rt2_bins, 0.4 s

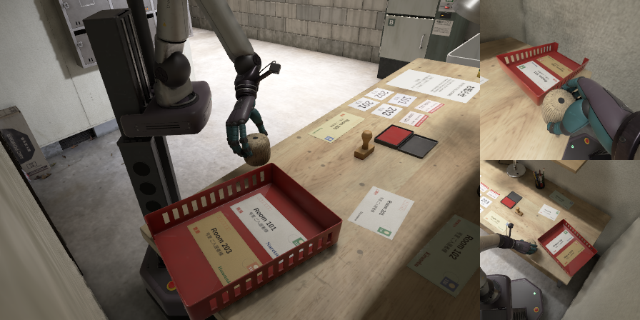R 319 -254 86, 32 -31 -89, -56 -83 9, 68, tips 15 6 124, 21 88 125, 4 89 126, -12 83 122, -27 85 109. Camera 346 -985 554, -8 82 -57, 100 4 -8

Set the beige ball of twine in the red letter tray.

0 123 94 192 128 128 126 114 128 128 128 128 128 128 128 128 128 128 128 128 128 128 128
